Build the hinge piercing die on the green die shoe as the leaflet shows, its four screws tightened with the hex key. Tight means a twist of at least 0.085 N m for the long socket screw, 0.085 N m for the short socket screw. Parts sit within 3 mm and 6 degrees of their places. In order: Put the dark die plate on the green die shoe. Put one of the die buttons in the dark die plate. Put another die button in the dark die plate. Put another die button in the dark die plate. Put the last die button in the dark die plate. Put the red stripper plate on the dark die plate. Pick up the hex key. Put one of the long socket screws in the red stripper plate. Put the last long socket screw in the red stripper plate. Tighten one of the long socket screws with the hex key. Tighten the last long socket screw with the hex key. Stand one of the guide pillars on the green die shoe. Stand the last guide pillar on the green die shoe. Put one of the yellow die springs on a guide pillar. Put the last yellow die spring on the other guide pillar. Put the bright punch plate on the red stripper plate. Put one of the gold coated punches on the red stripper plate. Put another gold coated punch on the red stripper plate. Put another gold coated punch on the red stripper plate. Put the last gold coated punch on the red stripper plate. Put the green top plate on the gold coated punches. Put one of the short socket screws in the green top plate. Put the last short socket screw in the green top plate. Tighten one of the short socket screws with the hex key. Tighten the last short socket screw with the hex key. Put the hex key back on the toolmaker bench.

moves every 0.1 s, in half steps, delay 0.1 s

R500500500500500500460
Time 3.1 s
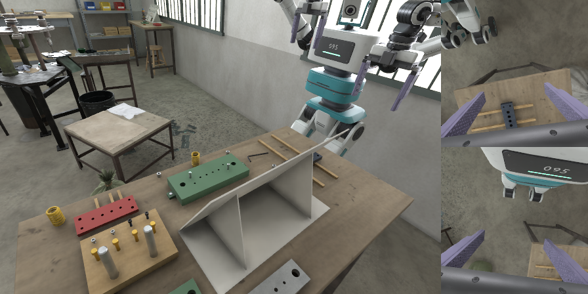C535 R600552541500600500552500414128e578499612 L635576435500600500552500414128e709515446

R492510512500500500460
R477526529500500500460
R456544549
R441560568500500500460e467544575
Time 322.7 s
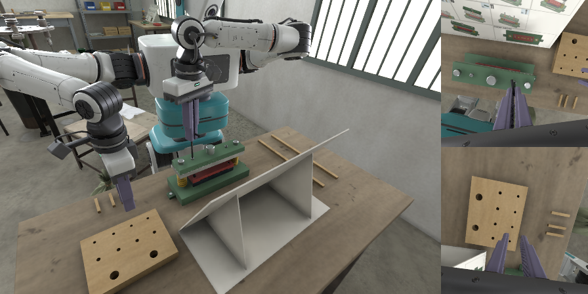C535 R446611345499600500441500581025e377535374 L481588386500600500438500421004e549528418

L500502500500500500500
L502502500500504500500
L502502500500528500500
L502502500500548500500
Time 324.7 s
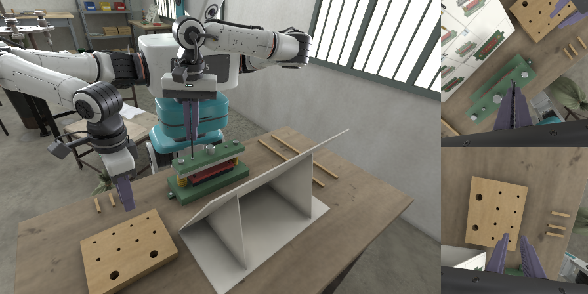C535 R446611345499600500441500581025e377535374 L482588386500600500400500500004e550533416

hold
L500502502500528498500
L502502502500550498500
L502502502502538500500
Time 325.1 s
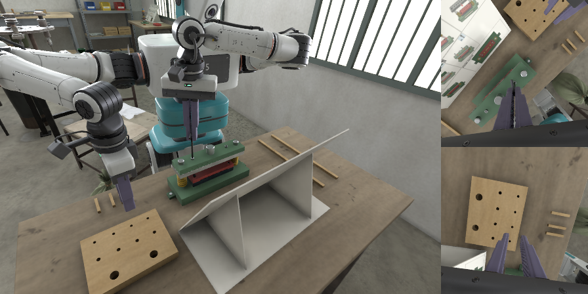C535 R446611345499600500441500581025e377535374 L482588386500600499401500513004e550534416

L502502500502516500500
L500502502
hold
L500502502500506498500
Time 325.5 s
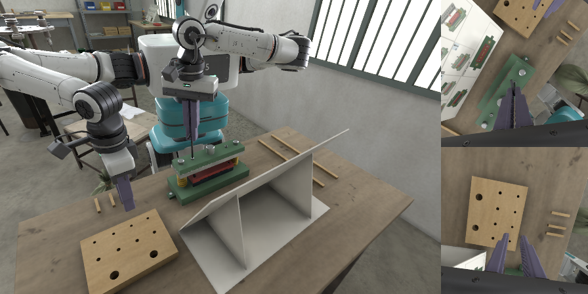C535 R446611345499600500441500581025e377535374 L482588386500600500403499523005e550535415

L502502502500522500500
L502502502500536500500e502502500
L502502502502528498500
hold
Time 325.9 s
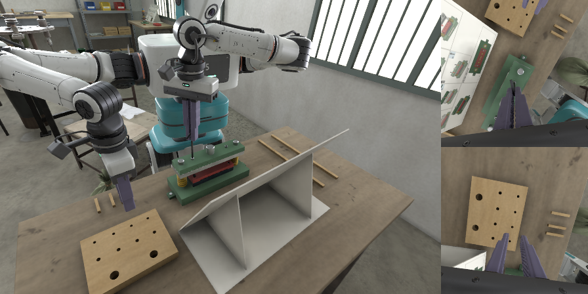C535 R446611345499600500441500581025e377535374 L482588386499600500408499538005e550535415

hold
hold
L502500502500484500500
L502496502500466500500
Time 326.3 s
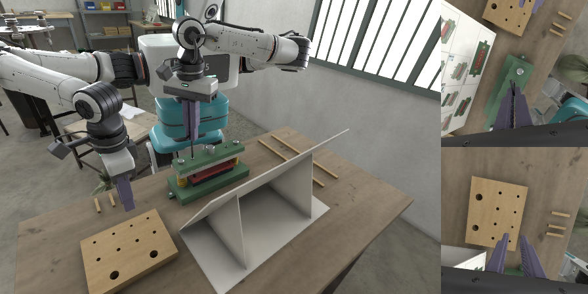C535 R446611345499600500441500581025e377535374 L482588386499600500408500538005e550535415

L500482500500466500500
L502468500498470502500
L511474496498448509500e527482515
R502498502500496500500 L525488491497420517500e553490523
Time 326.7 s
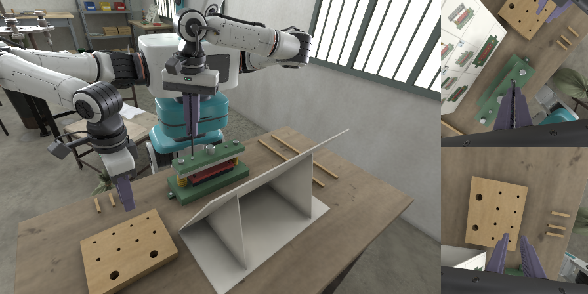C535 R446611345499600500441500581025e377535374 L482584386498600499401498512004e550533416

R515494505502480498500 L533502490500402522500e568502526
R533490512501458496500 L535510489503396526500e573510529
R550484517501432494500 L535514489507394527500e571512534
R562480525501414492500 L535514489509394529500e568514536
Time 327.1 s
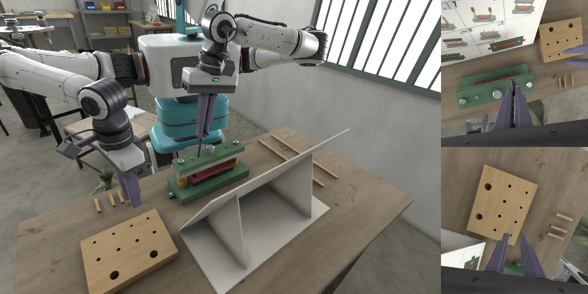C535 R450610347502600501424501565025e378534373 L489584383484598492420482442004e564533422

R570478528500404490500 L535514489514396530500e564516539
R573476529500400488500 L535514489518398531500e563520541
R572476527497400486500 L535516489523398534500e559524542
R572474527495400485500 L535514489525400536500e555522545
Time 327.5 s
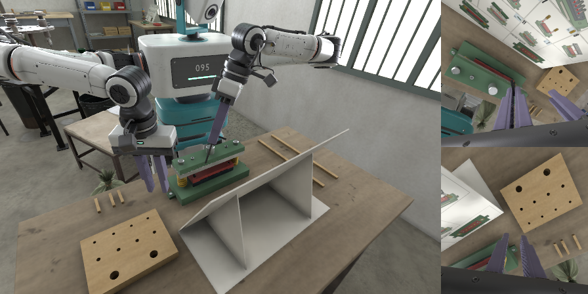C535 R466604353508600504400508498025e386532369 L497588381470594485490481402004e578536430

R573476529493400485500 L535514489530402539500e552522547
R573476529491400483500 L535514489532402541500e548522550
R573476529491400483500 L535512489536404542500e546524552
R573474529488400482500 L535512489541408543500e542526551
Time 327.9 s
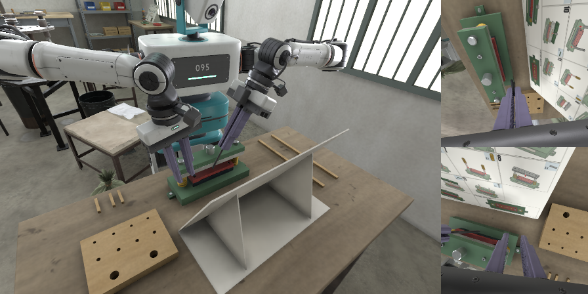C535 R482599360515599507431516430025e396531365 L505591379457587477562510422004e590541441

R572474527486400480500 L537512489543410547500e536524550
R572476527484402481500 L535514489545414547500
R570476528484406481500 L535512489547418546500
R564478525485414483500 L533512490547426546500
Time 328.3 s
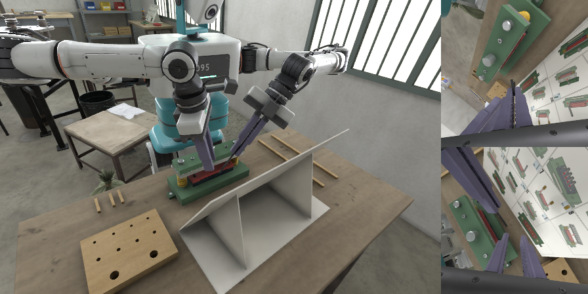C535 R496594365521597510491512401025e406532362 L512593377446579472584549477004e598547452

R548484519487434486500 L525508493538442538500
R533490514490456490500 L517506495525462526500
R515494505495478493500 L507502497512480512500
R504498501497492496500 L502500500505494503500
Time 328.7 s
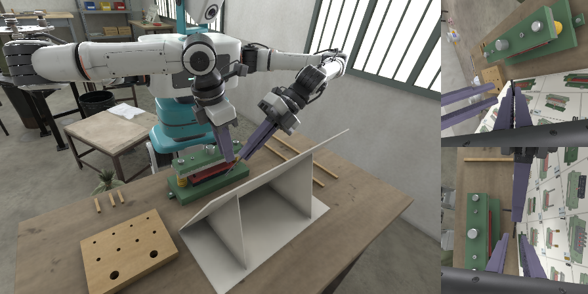C535 R507590370525596513543501410025e415533360 L518595375438571467564570530004e601551459

hold
L500500500
R500504500
R507524503
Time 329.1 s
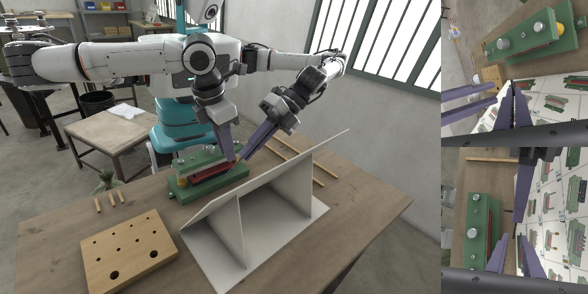C535 R507590370526596513545500410025e415534360 L518595375438571467564570532004e602552459

R514548508502500500500e513512495
R516554509
R514548508
R507528505
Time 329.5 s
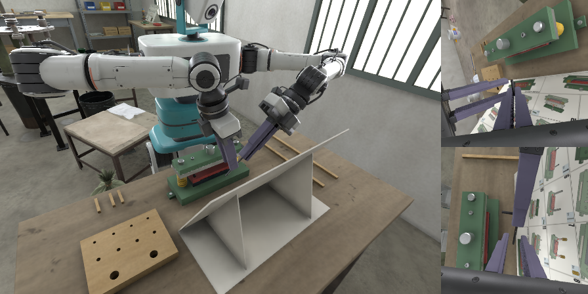C535 R510600372526596513545500411025e417536359 L518595375438571467564570531004e602552459

R502508502
hold
R500500500
R500500500500500500475
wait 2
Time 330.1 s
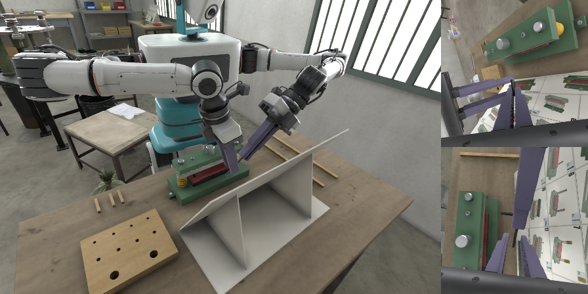C535 R511602372526596513545500410025e418538358 L518595375438571467564570531004e602552459

hold
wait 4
L500500500500498500522
hold
hold
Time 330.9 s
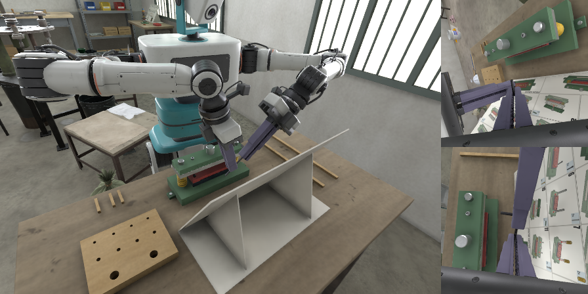C535 R511602372526596513545500411004e418538358 L517595375438571467564570532004e602552460

hold
hold
hold
L507492503
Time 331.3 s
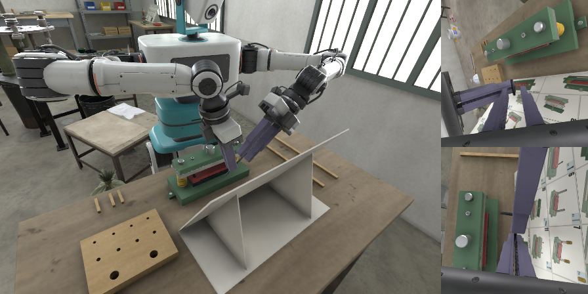C535 R511602372526596513545500411004e418538358 L518595375438571467564570532027e602552460

L518478509
L534464518e510484533
L545454524
R503492506496490499500 L553460533
